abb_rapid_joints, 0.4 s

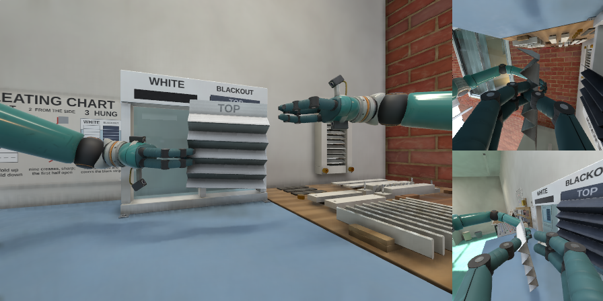R joints 75 66 -30 80 -23 63 -159, 591 -145 1078, 7 100 1, 99 -7 -8, 19, tips 0 -19 146, 12 18 146, -12 17 147. L joints 100 67 -89 79 15 63 -30, 568 82 969, -7 -100 -3, 99 -8 13, 0, tips 0 1 143, 12 -4 144, -12 -3 145. Torso joints 386. Base. Head 0 0. Camera 185 0 983, 100 0 0, 0 -100 0
T_ROB_R: MoveAbsJ [75.0,65.9,-30.0,80.0,-23.2,62.9,-159.4], vmax, fine, tool0;
T_ROB_R: g_MoveTo 19.4;
T_ROB_R: Set_thumb [0.0,-18.9,145.5];
T_ROB_R: Set_index [11.5,18.0,146.3];
T_ROB_R: Set_middle [-11.5,17.2,146.6];
T_ROB_L: MoveAbsJ [100.2,67.4,-88.8,78.7,14.8,62.6,-30.2], vmax, fine, tool0;
T_ROB_L: g_MoveTo 0.0;
T_ROB_L: Set_thumb [0.0,1.3,143.1];
T_ROB_L: Set_index [11.5,-3.7,144.3];
T_ROB_L: Set_middle [-11.5,-2.7,145.1];
Set_torso [385.7];
Set_base [0.0,0.0,0.0];
Set_head [-0.1,0.1];

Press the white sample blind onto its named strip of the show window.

T_ROB_R: MoveAbsJ [74.1,66.2,-31.4,87.1,-18.4,53.7,-144.7], vmax, fine, tool0;
T_ROB_R: g_MoveTo 7.4;
T_ROB_R: Set_thumb [0.0,-11.5,145.5];
T_ROB_R: Set_index [11.5,12.7,146.3];
T_ROB_R: Set_middle [-11.5,10.2,146.7];
T_ROB_L: MoveAbsJ [99.9,71.5,-88.1,80.6,16.3,63.3,-27.4], vmax, fine, tool0;
T_ROB_L: g_MoveTo 0.5;
T_ROB_L: Set_thumb [0.0,-24.9,124.4];
T_ROB_L: Set_index [11.5,17.4,131.8];
T_ROB_L: Set_middle [-11.5,22.0,130.2];
Set_base [0.9,0.1,-0.1];
